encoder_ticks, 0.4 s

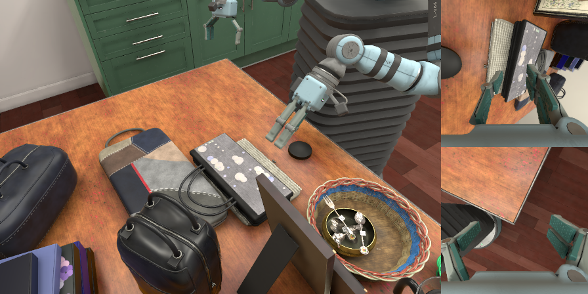R joints 26 12 89 28 -107 141, 449 -222 70, 13 26 -96, 71 -70 -9, 120. L joints -5 36 122 11 -79 -34, 412 387 112, 62 27 -74, 55 53 65, 46. Torso joints 338. Camera 616 877 597, -9 -71 -70, -99 16 -5
2348,2190,3065,2369,825,3652,120,1992,2458,3439,2168,1150,1660,46,338

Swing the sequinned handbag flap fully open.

2348,2190,3065,2369,825,3652,120,1990,2305,3372,1968,1290,1473,46,338
